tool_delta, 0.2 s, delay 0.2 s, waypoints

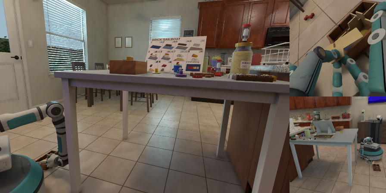R -779 800 1089, -81 35 46, 31 94 -17, 0, tips 0 -7 145, 95 -31 143, 5 6 147, -6 6 147, -96 -31 142. Base. Camera 888, 1 21 98, 100 -3 0

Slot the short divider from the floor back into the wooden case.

R500482485476499500521t500525482i504498497m483477478r517479479l502501502 B500500500
